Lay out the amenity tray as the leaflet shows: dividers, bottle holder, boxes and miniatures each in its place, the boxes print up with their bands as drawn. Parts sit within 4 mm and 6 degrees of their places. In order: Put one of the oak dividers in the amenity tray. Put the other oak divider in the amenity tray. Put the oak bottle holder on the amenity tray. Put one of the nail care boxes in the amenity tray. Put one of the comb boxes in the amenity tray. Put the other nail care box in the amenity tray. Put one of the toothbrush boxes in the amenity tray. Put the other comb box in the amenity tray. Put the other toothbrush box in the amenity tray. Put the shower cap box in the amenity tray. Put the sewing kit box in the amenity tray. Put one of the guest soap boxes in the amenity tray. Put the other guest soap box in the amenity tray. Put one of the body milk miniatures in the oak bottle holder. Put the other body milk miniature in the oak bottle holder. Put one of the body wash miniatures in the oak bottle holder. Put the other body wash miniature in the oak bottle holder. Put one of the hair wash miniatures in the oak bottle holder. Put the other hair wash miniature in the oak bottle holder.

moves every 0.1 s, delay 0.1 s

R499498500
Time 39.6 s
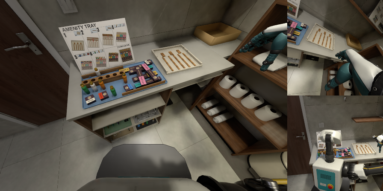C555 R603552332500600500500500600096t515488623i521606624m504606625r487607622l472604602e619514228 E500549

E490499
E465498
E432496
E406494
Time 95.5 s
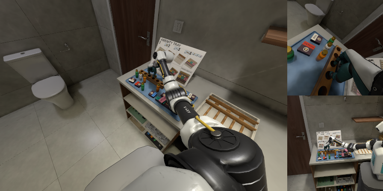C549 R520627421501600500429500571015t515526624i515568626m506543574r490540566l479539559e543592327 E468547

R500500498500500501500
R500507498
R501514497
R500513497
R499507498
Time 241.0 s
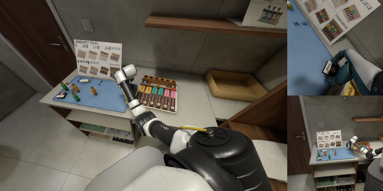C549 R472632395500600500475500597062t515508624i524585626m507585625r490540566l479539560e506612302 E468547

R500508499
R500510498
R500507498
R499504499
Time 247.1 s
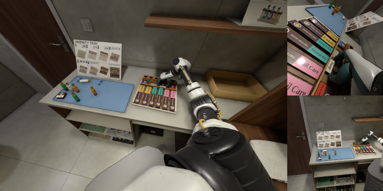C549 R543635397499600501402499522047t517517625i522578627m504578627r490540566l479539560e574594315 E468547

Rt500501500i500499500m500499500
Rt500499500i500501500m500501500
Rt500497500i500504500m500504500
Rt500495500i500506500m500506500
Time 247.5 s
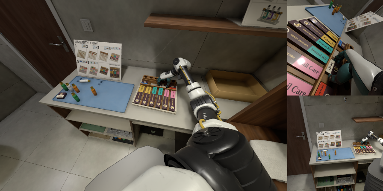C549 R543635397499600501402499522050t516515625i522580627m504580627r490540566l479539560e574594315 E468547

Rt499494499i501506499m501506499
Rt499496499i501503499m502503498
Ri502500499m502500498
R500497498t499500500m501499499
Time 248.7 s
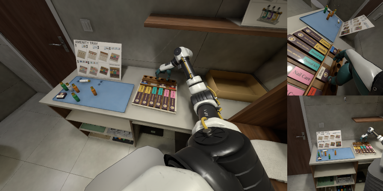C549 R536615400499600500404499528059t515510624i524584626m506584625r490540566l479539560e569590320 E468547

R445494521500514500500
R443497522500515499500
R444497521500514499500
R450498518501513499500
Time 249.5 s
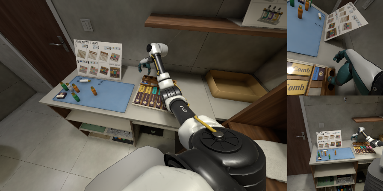C549 R504614413500600500417500556059t515510624i524584626m506584625r490540566l479539560e536591328 E468547

hold
hold
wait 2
B502503507
B506509519
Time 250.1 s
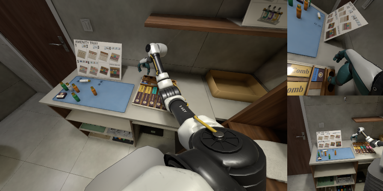C549 R503614414500600500417500556059t515510624i524584626m506584625r490540566l479539560e534591328 E468547

B511515532
R495499498500500499500 B515521544
R496499499 B517526555
B519530563
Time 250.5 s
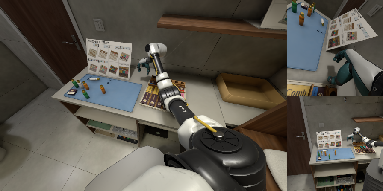C549 R502614413500600500417500556059t515510624i524584626m506584625r490540566l479539560e529591328 E468547

B521533569
B523535573
B523536575
B522535573
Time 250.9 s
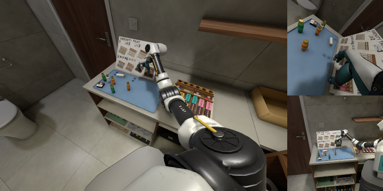C549 R503614413500600500417500556059t515510624i524584626m506584625r490540566l479539560e529591328 E468547

B521533569
B519530563
B517526555
B513520544
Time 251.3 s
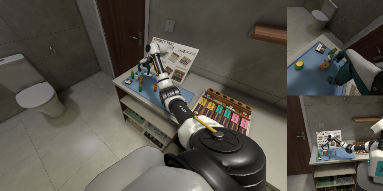C549 R504614413501600500417501556059t515510624i524584626m506584625r490540566l479539560e533591328 E468547

B510515533
B506509519
hold
hold
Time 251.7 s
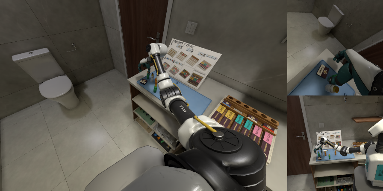C549 R505614413501600500417501556059t515510624i524584626m506584625r490540566l479539560e537591327 E468547

hold
hold
hold
hold
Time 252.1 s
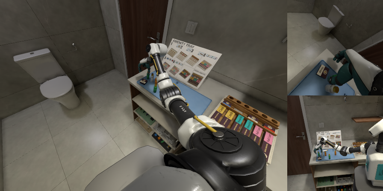C549 R503614413500600500417500556059t515510624i524584626m506584625r490540566l479539560e535591328 E468547

hold
hold
R501498497t500498500i500502500m500502500
R502500496
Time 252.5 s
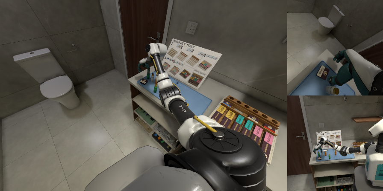C549 R503614413500600500417500556059t515510624i524584626m506584625r490540566l479539560e535591327 E468547

R501508496
R500518497
R499530498
R500535498
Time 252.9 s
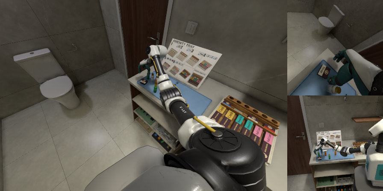C549 R504619413500600500417500556062t515508624i524585626m506585625r490540566l479539560e536594326 E468547

R500528498
R500517498
R500507499
R500504499
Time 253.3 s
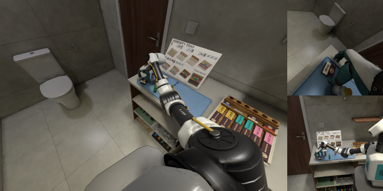C549 R504630413500600500417500556062t515508624i524585626m506585625r490540566l479539560e536597324 E468547

hold
hold
hold
R499498498
R499501499
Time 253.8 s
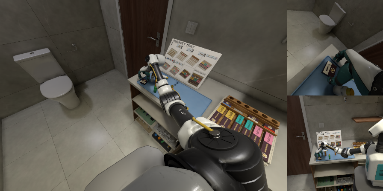C549 R504631413500600500417500556062t515508624i524585626m506585625r490540566l479539560e536597324 E468547

R500509499
R500516499
R500515498
R499508498
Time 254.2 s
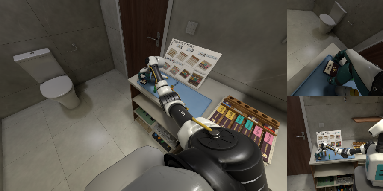C549 R504636413500600500417500556062t515508624i524585626m506585625r490540566l479539560e536598323 E468547

R500502498
hold
hold
hold
Rt502510500i498495500m498497501
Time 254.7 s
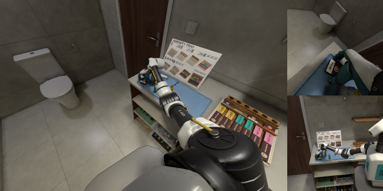C549 R504638413500600500417500556062t515508624i524585626m506585625r490540566l479539560e536598323 E468547

Ri498497500m498498501
Ri499497500m498498501
Ri500497501m499497501
Rm499497500
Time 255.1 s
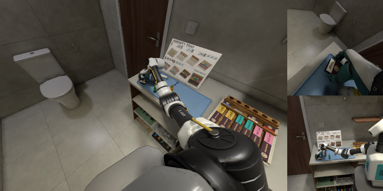C549 R504637413500600500417500556050t517518624i522582626m504583626r490540566l479539560e536598323 E468547

Ri500497500m500496500
Rt500501500i499494500m500496500
Rt500502500
Rt500504500m500496500
Rt500505500m500496500
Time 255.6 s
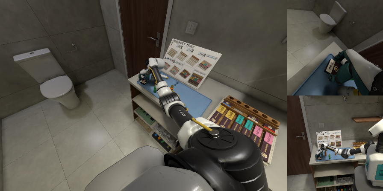C549 R504637413500600500417500556047t516516625i522578627m503578627r490540566l479539560e536598323 E468547

Rt499506500
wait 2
R499492499
R499485499
R499471499
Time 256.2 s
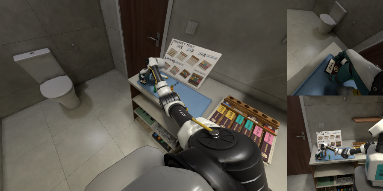C549 R504635413500600500417500556047t516517625i521578627m503578627r490540566l479539560e536598323 E468547

R501460497500499500500
R504451496500498500500
R509450493500495500500
R519457488500490500500
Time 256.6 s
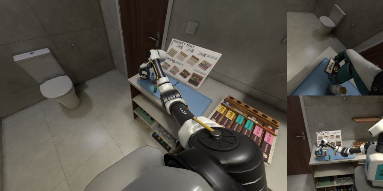C549 R505618412500600500415500553047t516517625i521578627m503578627r490540566l479539560e538593326 E468547

R529469482500485500500
R536482479500481500500
R536492479500481500500
R528497483499485500500
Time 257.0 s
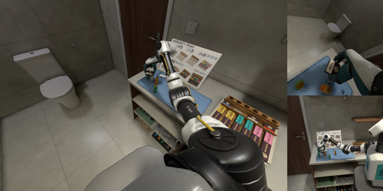C549 R518610405500600501405500532047t516517625i521578627m503578627r490540566l479539560e551591326 E468547

R518499488499490501500
R508499493
R503499496500498500500
hold
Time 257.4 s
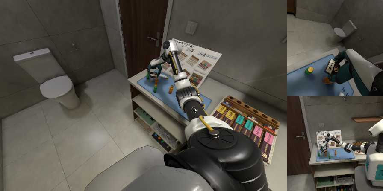C549 R523610402500600500403500524047t516517625i521578627m503578627r490540566l479539560e556590325 E468547

hold
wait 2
B499499497
B496494488
B492488475
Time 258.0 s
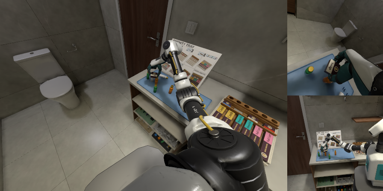C549 R523610402500600500403500523047t516517625i521578627m503578627r490540566l479539560e558590325 E468547

B487483462
R504498498 B482478451
B479474441
B476471434
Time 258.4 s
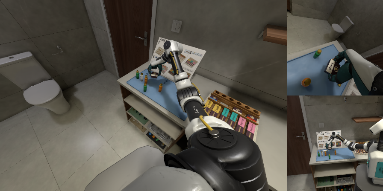C549 R524610402500600500403500524047t516517625i521578627m503578627r490540566l479539560e562590323 E468547

B475469429
B474468427
B474468426
B474469428
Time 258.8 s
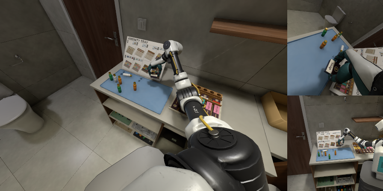C549 R523610402500600500403500523047t516517625i521578627m503578627r490540566l479539560e561590323 E468547

B476471433
B479474440
B482478449
B486482460
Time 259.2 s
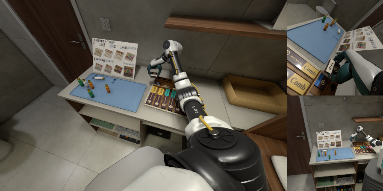C549 R522610402500600500403500524047t516517625i521578627m503578627r490540566l479539560e558590324 E468547

B491487473
B495493485
hold
hold
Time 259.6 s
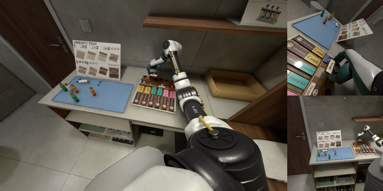C549 R522610402500600500403499524047t516517625i521578627m503578627r490540566l479539560e555590326 E468547

hold
hold
hold
hold
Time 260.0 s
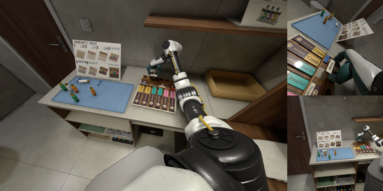C549 R523610402500600500403500524047t516517625i521578627m503578627r490540566l479539560e556590325 E468547

hold
hold
hold
R500498497502500499500
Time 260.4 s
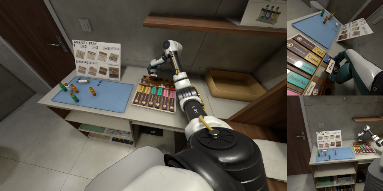C549 R523610402500600500403500524047t516517625i521578627m503578627r490540566l479539560e556590326 E468547

R500498496505500499500
R500498494510500498500
R498498493513500497500
R498498493512499497500
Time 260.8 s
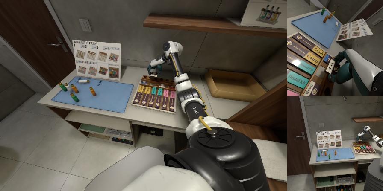C549 R523610401502600509403500524047t516517625i521578627m503578627r490540566l479539560e561593321 E468547

R498499494508499498500
R499505496
R499513498
R500524499
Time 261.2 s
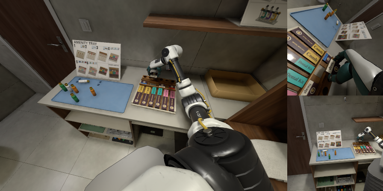C549 R523612400505598519403500523047t516517625i521578627m503578627r490540566l479539560e564596319 E468547

R500532499
R500528498
R499518498501500500500
R499508498
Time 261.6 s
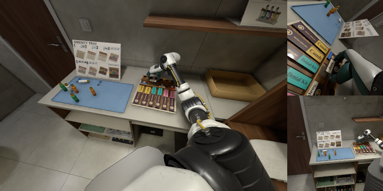C549 R523623400504598519403500523047t516517625i521578627m503578627r490540566l479539560e564600315 E468547

R499504499
hold
hold
hold
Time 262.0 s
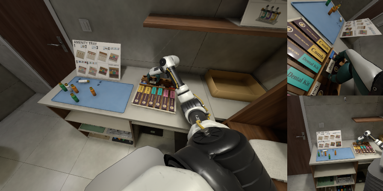C549 R522626401505598519403500523047t516517625i521578627m503578627r490540566l479539560e564601315 E468547

hold
R500501499
R501505499
R500508498
R500509497499500500500
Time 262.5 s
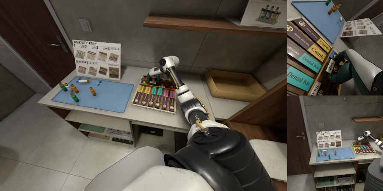C549 R523627401505598519403500523047t516517625i521578627m503578627r490540566l479539560e564601315 E468547

R500510500493500501500
R501510503487500503500
R500509504487500504500
R500508502489500503500
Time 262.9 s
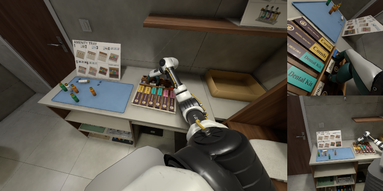C549 R523632401502600508403500523047t516517625i521578627m503578627r490540566l479539560e558599319 E468547

R500506500494500501500
R500503499
R500502498
R500501498
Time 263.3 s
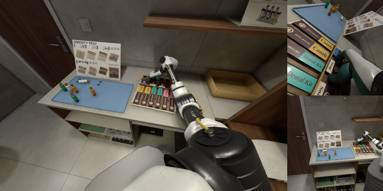C549 R523635401500600500403500523047t516517625i521578627m503578627r490540566l479539560e556598320 E468547

hold
Rt499503499
hold
Rt499502499
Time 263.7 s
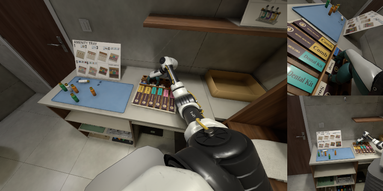C549 R523635402500600501403500523047t515516625i521578627m503578627r490540566l479539560e556598320 E468547

Rt500504499
Rt500502499i500499500m500499500
Rt500501500i500501500m500501500
Rt500498501i500503500m500503500
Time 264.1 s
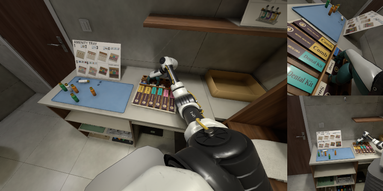C549 R523635402500600501403500523047t515515624i521577627m503578627r490540566l479539560e556598320 E468547

Rt500496501i500505500m500505500
Rt500496500
Rt500498500
R499493498t500500499m499504501
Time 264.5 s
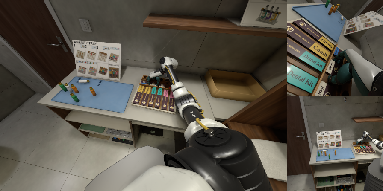C549 R523636402500600501403500523055t515511625i521582627m503580626r490540566l479539560e556598320 E468547

R499482498t500501500
R500473499i500502500m501502500
R500472499i501500499m502499499
R500478499t500501500i502499499m503498498
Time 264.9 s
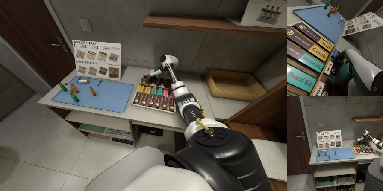C549 R523629401500600501403500523057t515512625i522583627m503584627r490540566l479539560e557596321 E468547

Ri502498499
hold
Rm501499500
R499498498
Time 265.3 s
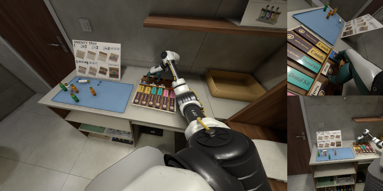C549 R523625401500600501403500523053t515513625i524581625m506581625r490540566l479539560e557595322 E468547

hold
Rt500497500i499503500m500495498
Rt500490501i497512501m499482489
Rt500481500i495518500m499469471
Rt500479498i494517499m500469458
Rt500485497i494513497m501483464
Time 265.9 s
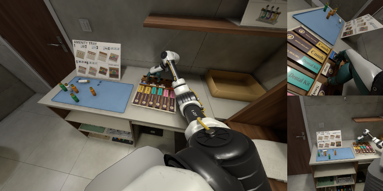C549 R523625401500600501403500523062t515499625i520596626m504555605r490540566l479539560e557595322 E468547

Rt500492498m501494478
hold
Rm500499496
hold
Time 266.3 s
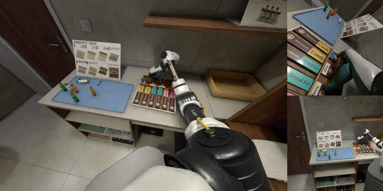C549 R523625401500600501403500523072t515488623i515606624m506544575r490540566l479539560e557595322 E468547

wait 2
R499496499t500503501i500498501
R496487499499502500500t500517502i500482502
R490478499498506501500
R480481500496513502500t500513500
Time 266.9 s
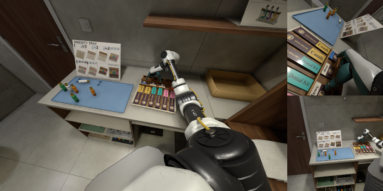C549 R522623401500600500403500525057t515497625i515595626m506543574r490540566l479539560e556595323 E468547

R470491501493519502500t500508499i500491499
R461497502492524504500t500511500i500489500
R456498503491527505500t500514500i500488500
R455498503492529506500t500512500i500488500
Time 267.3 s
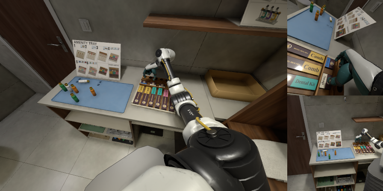C549 R509620402494599491413500550036t515511624i515580625m506543574r490540566l479539560e546598323 E468547

R454498502492530507500t500509500i500495500
R455498501493529507500t500503500i500495500
R455498501494529508500t500502500i500497500
R455498501495529509500t500499500i500499500
